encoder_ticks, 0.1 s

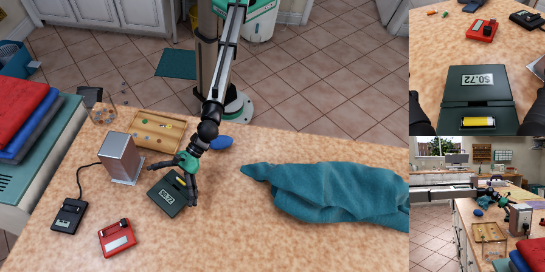R joints 52 272 302 -37 -44 137, 731 -1030 66, 11 -82 -56, -99 -14 0, 126, tips 18 -101 127, 18 102 129, -18 102 129, -18 -102 129. Torso joints 837. Camera 1113 -1176 949, -44 36 -82, 64 77 -1
2636,272,302,1624,1545,3603,126,18,-101,127,18,102,129,-18,102,129,-18,-102,129,837

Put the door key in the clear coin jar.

2636,272,303,1627,1543,3601,126,18,-102,128,18,102,129,-18,102,129,-18,-103,128,865
